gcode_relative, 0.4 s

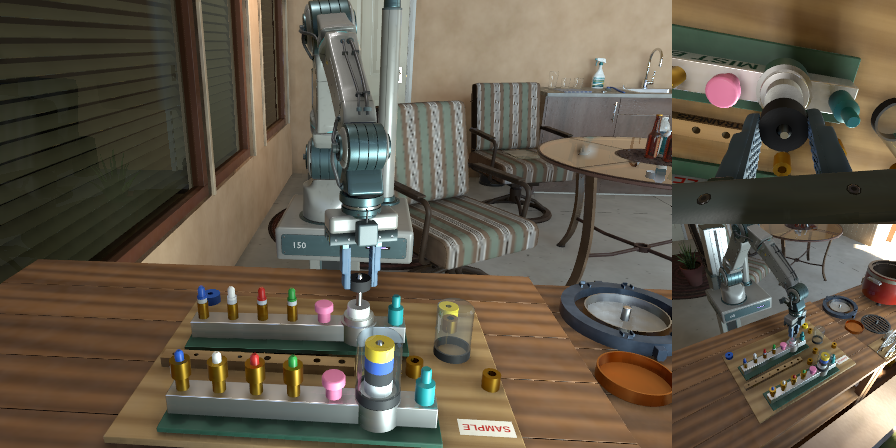R 579 97 934, 1 0 -100, -29 96 0, 35. Base. Camera 1330 114 1308, -94 -7 -34, -8 100 0

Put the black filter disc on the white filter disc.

G91 G1 X-0.7 Y0.2 Z-28.4 A0.0 B0.0 C0.0 S32.1
